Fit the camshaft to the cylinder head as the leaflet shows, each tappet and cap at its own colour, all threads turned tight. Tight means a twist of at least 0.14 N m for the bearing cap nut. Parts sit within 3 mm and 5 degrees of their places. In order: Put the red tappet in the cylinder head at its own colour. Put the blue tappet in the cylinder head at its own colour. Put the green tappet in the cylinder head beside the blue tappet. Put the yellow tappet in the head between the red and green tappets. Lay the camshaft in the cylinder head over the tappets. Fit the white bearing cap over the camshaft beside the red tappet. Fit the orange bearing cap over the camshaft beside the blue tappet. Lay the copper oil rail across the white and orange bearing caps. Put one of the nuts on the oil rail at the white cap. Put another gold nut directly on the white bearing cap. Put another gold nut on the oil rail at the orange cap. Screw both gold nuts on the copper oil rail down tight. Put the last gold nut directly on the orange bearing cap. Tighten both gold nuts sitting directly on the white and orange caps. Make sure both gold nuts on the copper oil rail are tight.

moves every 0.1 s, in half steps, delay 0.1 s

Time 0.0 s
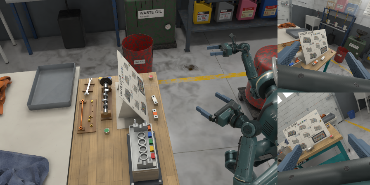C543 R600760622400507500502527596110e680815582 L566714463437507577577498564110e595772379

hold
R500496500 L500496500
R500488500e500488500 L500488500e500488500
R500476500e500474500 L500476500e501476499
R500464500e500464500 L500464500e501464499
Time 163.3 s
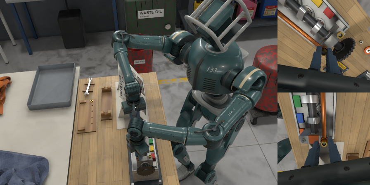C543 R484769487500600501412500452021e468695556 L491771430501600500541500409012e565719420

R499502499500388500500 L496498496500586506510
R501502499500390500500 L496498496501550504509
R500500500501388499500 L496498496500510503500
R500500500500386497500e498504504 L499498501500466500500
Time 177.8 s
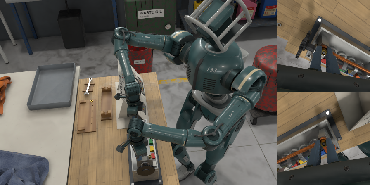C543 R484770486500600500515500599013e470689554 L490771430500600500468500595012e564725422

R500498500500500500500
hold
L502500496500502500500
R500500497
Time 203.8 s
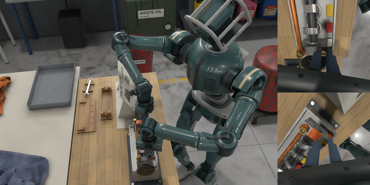C543 R497772488500600500541500591021e469694553 L504773433501600501597499476012e576721412

R499502499500390500500 L495498489497610506500
R497502500500390500500e497506506 L493498490497610506500
R499500499500390500500 L492498491497608506500
R500500497500388500500 L492498491500602506500
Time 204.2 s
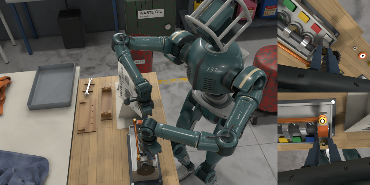C543 R497772488500600500462500592021e468696553 L504773432502600500548500412012e576720412

R500502500501388499500e499502501 L492498494500584506510
R499502501501388499500 L492498494500548506509
R499500499500390500500 L496500496500508503500
R500500500500388500500 L500500500500464500500
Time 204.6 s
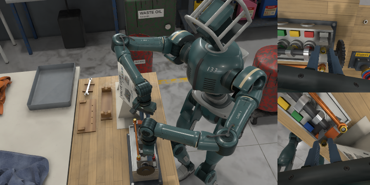C543 R497772488500600500406500534021e468697553 L503773431500600500491500400021e576718412

R500500500500388500500e500502500 L501500501500430500500
R500500500501388499500 L500500500500406500500
R500500500501390499500 L500500500501396499500
R500500500499388499500 L500500500501390499500
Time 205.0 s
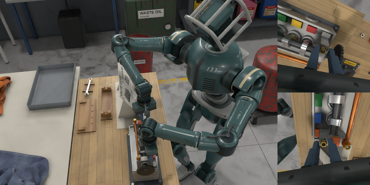C543 R497772488500600500412500453021e468698553 L503773431500600500535500406021e576719412

R500500500499388499500e500500503 L500500500500388497500
R500500500500390500500 L500500500500388497500
R501498499500390500500 L500500500501390499500
R500500500500388500500 L500500500500388500500
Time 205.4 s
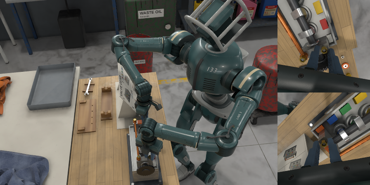C543 R497772488500600500474500403021e467699554 L503773431500600500592500462021e576720412

R500500500500388500500 L500500500500388500500
R500500500500388500500e500500500 L500500500501388499500
R500500500500392500500 L500500500501390499500
R500500500500398500500 L500500500500388497500
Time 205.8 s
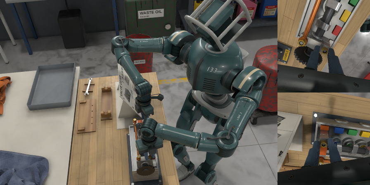C543 R497772488500600499554500416021e467700554 L503773431500600500591500542021e576721412

R500500500501412499479 L500502500500388497500
R500500500500446500500 L500500500501388499500
R500500500500486500500 L500500500501390499500
R500500500500530500500 L500500500500390497500e500512503
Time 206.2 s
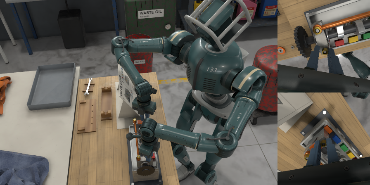C543 R497772488500600499593500463012e467701554 L503773431500600500520500598021e576723412

R500500500500568500500e501492499 L500500500500390497500
R500500500500594500500 L500500500499390499500
R500500500500606500500 L501500499499388499500
R500500500500610500500 L500500500501388499500
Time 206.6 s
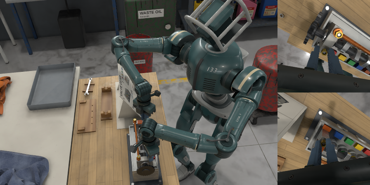C543 R497772488500600500561500421012e467701554 L503773431500600500441500581021e576725413

R500500500500612500500e501492499 L500500500501388499500
R500500500500612500500 L501502501500390497500
R501500499500612500500 L501500501500392497500
R501500499500612500500 L500500500500400500500e501518504
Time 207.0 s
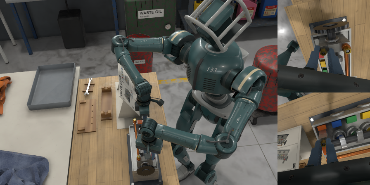C543 R497772488500600500492500400012e467700554 L503773431500600500402500521021e576727413

R501500499500612500500 L501500499500416500479
R500502500500612500500e501494499 L501502499501446499500
R500502500500612500500 L500500500501482499500
R501502499500614500500 L497500500500530500500
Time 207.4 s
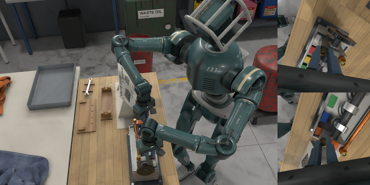C543 R497772488500600500421500438012e467699554 L504773431500600500407500462014e576730414

R501502499500614500500e503492494 L497500500499570501500
R501502499500610500500 L497500500500594503500
R500500500500612500500 L497500500500608503500
R500500500500614500500 L499500501500614503500
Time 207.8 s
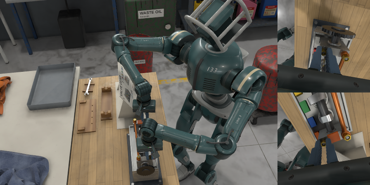C543 R497772488500600500404500528012e468697554 L504773431500600500401500514012e576728414

R500502500501610501500e502492496 L500500500500610503500
R500502500501612501500 L500500500500612503500
R500502500500612500500 L501500499500612503500
R500502500500612500500e503490497 L501500499500612503500
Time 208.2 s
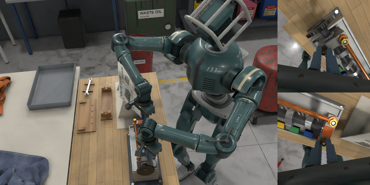C543 R497772488500600500447500585012e468696553 L503773431500600500435500576012e575726413

R500502500501612501500 L503500497500610503500
R500502500501612501500 L503500497500612503500
R500502500500610500500 L504500496500612503500
R500502500500602500500 L503500494499614501500
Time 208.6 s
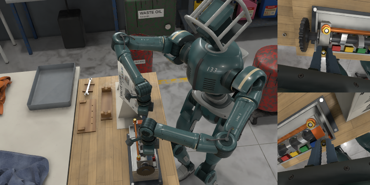C543 R497772488500600500536500593012e468695553 L503773432500600500523500597012e576724413

R500502500500588500500 L503500494499604501500
R500500500500552500500e503492497 L502500493499564501500
hold
hold
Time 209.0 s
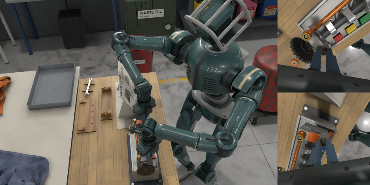C543 R497772488500600500578500563012e469693553 L503773432500600500575500566012e576723412

hold
R500500500500498500510 L502500490499546501500
R500500500500490500509 L500500492499592501500
R500500500500462500500 L500500492497610503500
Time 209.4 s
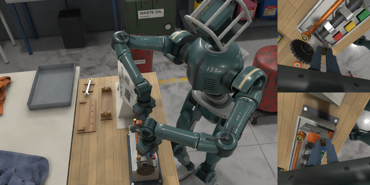C543 R497772488500600500577500563016e469693553 L503773432500600501583500556012e576722412

R500502500500430500500 L499500490498610504500
R500502500500408500500 L499500490498610504500
R500500497500396500500 L499500490497610503500
R500500497500390500500e502500496 L496500490498610504500
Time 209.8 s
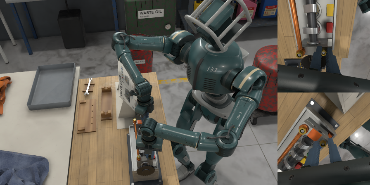C543 R497772488500600500532500595021e468696553 L504773432501600501594500467012e576721412

R499500499500388500500 L495500491497610506500
R499500499500388500500 L495500491497612506500
R499502499500388500500 L493500493498610504500
R499502499500388500500 L493500493500602506500
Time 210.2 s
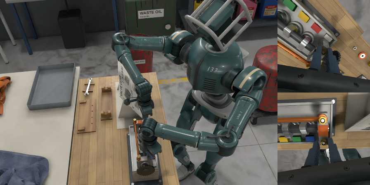C543 R497772488500600500462500592021e468696553 L504773432501600500548500413012e576720412

R499500499500390500500e500502500 L492500494500584506510
R499500499500390500500 L492500494498548504509
R500500500500388500500 L497500497500508503500
R501500501501388499500 L500498500501464501500
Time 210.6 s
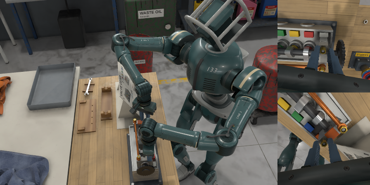C543 R497772487500600500406500534021e468697553 L503773431501600500491500400021e576719412

R500500500500388500500e500502500 L500500500500430500500
R499502499500388500500 L500502500500406497500
R500500500500388500500 L500500500501394499500
R500500500500390500500 L500500500500390500500
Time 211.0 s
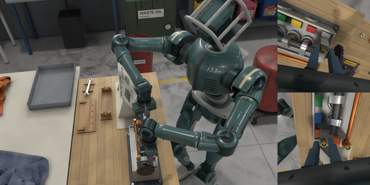C543 R497772487500600500412500453021e468698554 L503773431500600500535500406021e576719412

R500500500500390500500e499504501 L500500500501390499500
R500500500500388500500 L500500500501390499500
R500500500500388500500 L500500500500388497500
R500500500501390499500e500500500 L501500501500388497500
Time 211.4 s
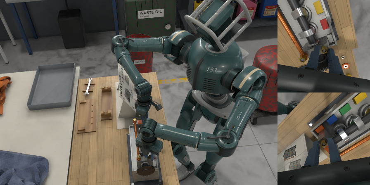C543 R497772488500600499485499401021e467700554 L503773431500600500596500471021e576721412

R500500500501388499500 L500500500501388499500
R500500500500388500500 L500500500500390500500
R500500500500390500500 L500500500500388497500
R499500501500400500500e500500500 L500500500500388497500
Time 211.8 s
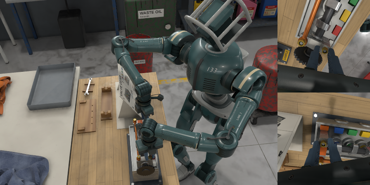C543 R497772487500600500554500416021e467701554 L503773431500600500591500542021e576722412

R500500500500414500479 L500502500501388499500
R500500500500446500500 L500500500500388500500
R500500500500484500500 L501500499499390499500
R501500499500530500500 L500500500500388497500
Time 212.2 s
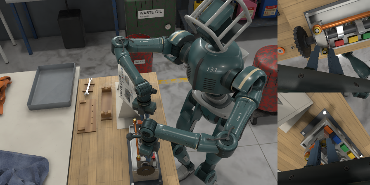C543 R497772488500600500593500463012e467701554 L503773431500600500520500598021e576723412

R501500499500568500500 L500502500501390499500
R501500499500594500500 L500500500501388499500e500516503
R500500500500608500500e501492499 L501500499501388499500
R500500500499610501500 L500500500500390497500
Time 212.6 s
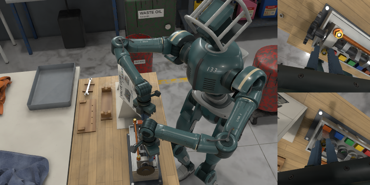C543 R497772488500600500569500427012e467701554 L503773431500600500450500586021e576725413

R500500500499612501500 L501500499500390497500
R500500500500612500500 L500500500500388497500
R500500500500612500500e501494499 L500500500499390499500
R500500500500614500500 L500502500499400499500
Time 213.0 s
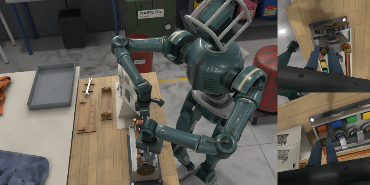C543 R497772488500600500493500400012e467700554 L503773431500600500402500522021e576727413

R500500500500612500500 L501500501501416499479
R500500500500610500500e501492499 L500500500501448499500
R500500500500614500500 L500500500500482500500
R500500500500612500500 L497500500499528501500
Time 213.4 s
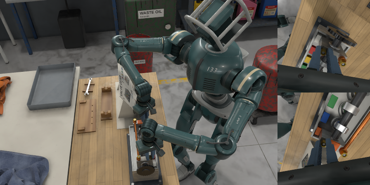C543 R497772488500600500421500438012e467699554 L504773431500600500407500462014e576729414

R500500500501614501500 L497500500499566501500
R501500501501614501500e501492499 L497500500500590503500
R501500501501612501500 L497500500500602503500
R501500501501612501500 L497500500500606503500
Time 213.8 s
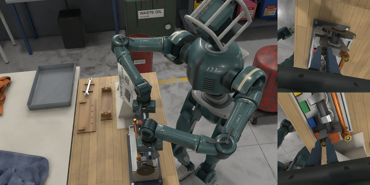C543 R497772487500600500402500518012e468698553 L504773431500600500400500501012e576728413

R501500501501610501500e501488499 L500500500500606503500
R501500501501612501500 L500500500500606503500
R501500501501612501500 L500500500500606503500
R501500501501612501500 L501500499500606503500
